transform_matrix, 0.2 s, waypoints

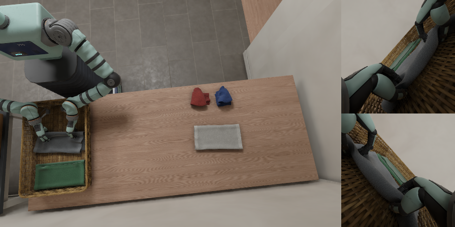R 492 -69 29, 37 6 -93, 91 15 38, 15, tips 13 26 105, 18 54 105, 3 54 105. L 486 90 28, 37 -8 -93, -91 20 -38, 16, tips 14 -25 104, 17 -54 105, 3 -54 105. Base. Camera 649 694 1186, -20 1 -98, 10 100 -1
right matrix: -0.166 0.914 0.370 0.492 0.986 0.154 0.061 -0.069 -0.001 0.375 -0.927 0.029; gripper: 0.015; thumb: 0.013 0.026 0.105; index: 0.018 0.054 0.105; middle: 0.003 0.054 0.105
left matrix: -0.209 -0.906 0.369 0.486 -0.978 0.195 -0.076 0.090 -0.003 -0.377 -0.926 0.028; gripper: 0.016; thumb: 0.014 -0.025 0.104; index: 0.017 -0.054 0.105; middle: 0.003 -0.054 0.105
base: 0.000 0.000 0.000

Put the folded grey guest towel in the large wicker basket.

right matrix: -0.166 0.921 0.353 0.489 0.986 0.154 0.063 -0.070 0.004 0.358 -0.934 0.029; gripper: 0.024; thumb: 0.013 0.023 0.105; index: 0.018 0.056 0.105; middle: 0.003 0.055 0.105
left matrix: -0.209 -0.912 0.352 0.483 -0.978 0.196 -0.074 0.091 -0.001 -0.359 -0.933 0.029; gripper: 0.026; thumb: 0.012 -0.020 0.104; index: 0.017 -0.057 0.105; middle: 0.003 -0.056 0.105
